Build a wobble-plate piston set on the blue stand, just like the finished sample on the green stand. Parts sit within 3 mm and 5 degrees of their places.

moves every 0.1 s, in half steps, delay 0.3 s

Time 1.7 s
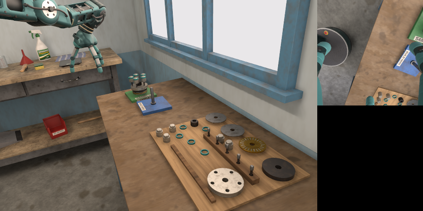C526 R420565498500600500598500518148t500416653i573542653m427542653e409503442

hold
R510500503504498499500t500506500i495497500m505497500
R525500507510494494500t500512500i490494500m510494500
R547498510515488491500t500511500i490494500m510494500
R565496513521482489500t500509500i491495500m509495500
R575494514524478486500t500506500i491495500m509495500
R576494512523478483500t500505500i491495500m509495500
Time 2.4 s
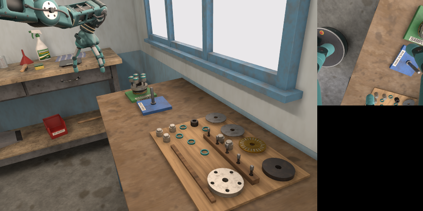C526 R423565499503600504598496521134t500424653i565538653m435538653e409503441

R576490510524478481500t500505500i491495500m509495500
R575488507521476483500t500507500i497498500m503498500
R574488503517474482500t500508500i497498500m503498500
R573486498517474482500t500499500i497498500m503498500
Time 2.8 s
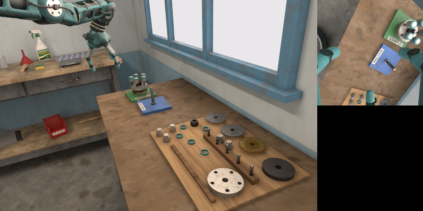C526 R440564502511597522592481535113t500433653i555532653m445532653e415502439

R569486496515474481500t500507500i484491499m516491499
R570486494513472481500t500501500i499499500m501499500
R569484489511472480500i499500500m501500500
R564484484509472480500t500500499i507504500m493504500
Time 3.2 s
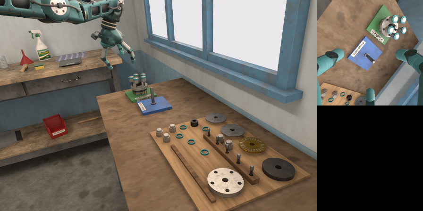C526 R456561502518591538580464548102t500438653i550529653m450529653e421501435

R563484481508472479500
R561484479505470481500
R560484475505470481500
R558486470503470480500
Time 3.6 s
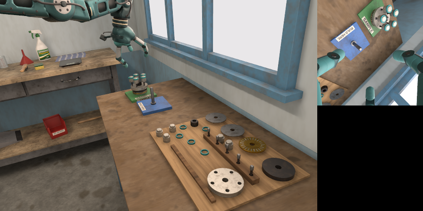C526 R470557499522584549562449560097t500441653i548528653m452528653e426500431

R554488467499470481500
R553488464497470481500
R552488460494470482500
R549490455494468484500
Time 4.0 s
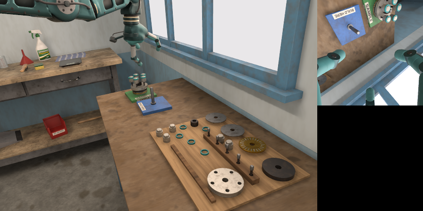C526 R483554493521580556539440570099t500442652i550529653m450529653e431501427

R548488453492468483500
R547490448490470483500
R545490446488470484500
R542494441485470486500
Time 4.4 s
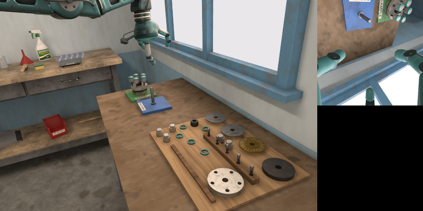C526 R494552484518580558513440579099t500442652i550529653m450529653e436499422

R541494438485470488500
R540494436484472490500
R539492432482472489500
R536494427480472491500
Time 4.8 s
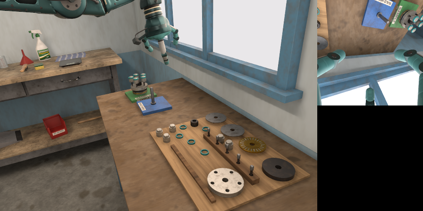C526 R503550471514584553488448585099t500442652i550529653m450529653e440499417

R534494424477472492500
R532492424477474492500
R531492421475474493500
R530492417474474495500
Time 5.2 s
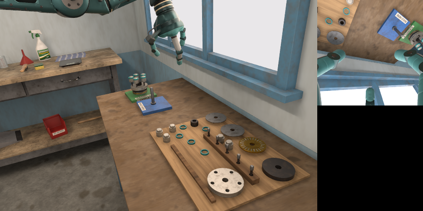C526 R511549455509590543466462586099t500442652i550529653m450529653e444498412

R529490414474476497500
R525490412473476499500
R523486411471478501500
R523484411471478501500
